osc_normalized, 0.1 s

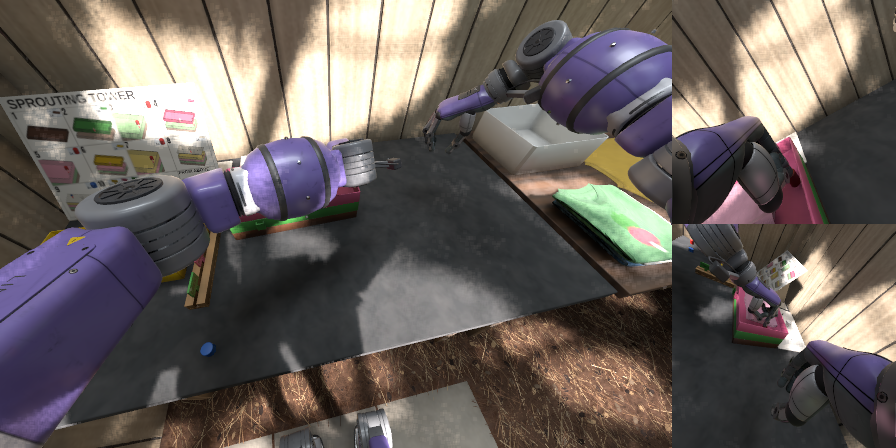R 602 -374 169, 0 -1 -100, 57 82 0, 24, tips 15 27 124, 21 66 125, 4 67 125, -12 67 121. L 638 -138 103, 34 -8 -94, -94 -6 -33, 0, tips 21 -44 80, 18 -45 124, 6 -43 75, -10 -40 67. Base. Camera 169 -16 481, 61 -13 -78, -21 -98 0

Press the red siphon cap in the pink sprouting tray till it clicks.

[0.000, 0.000, 0.000, 0.000, 0.000, 0.000, 0.50, 0.000, 0.000, 0.000, 0.000, 0.000, 0.000, 0.000, 0.000, 0.000, 0.000, 0.000, 0.000, 0.000, 0.000, -0.018, 0.000, 0.000, 0.000, 1.00, 0.000, 0.000, 0.000, -0.006, -0.005, 0.002, 0.000, 0.000, 0.000, 0.000, 0.000, 0.000, 0.000, 0.000, 0.000]
